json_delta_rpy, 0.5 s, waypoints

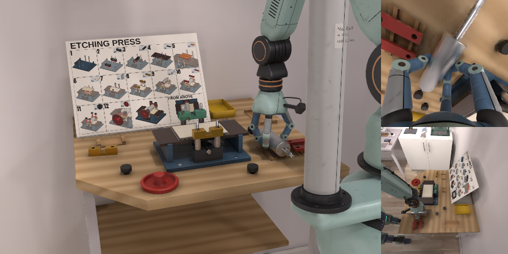R 366 64 27, -4 -1 -100, 3 100 -1, 25, tips 0 -35 147, 6 12 141, -6 12 141. Base. Camera -558 561 482, 89 -27 -36, -30 -95 -2

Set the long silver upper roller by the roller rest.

{"arm": {"position": {"x": -0.5, "y": -0.8, "z": -8.0}, "rotation": {"roll": -0.3, "pitch": 0.1, "yaw": 0.0}, "grip": 0.07, "thumb": {"thumb_x": 0.0, "thumb_y": 26.8, "thumb_z": -10.5}, "index": {"index_x": -13.9, "index_y": -14.7, "index_z": -11.2}, "middle": {"middle_x": 14.2, "middle_y": -14.0, "middle_z": -11.4}}, "base": {"forward": -0.2, "left": -0.1, "turn_left": 0.0}}
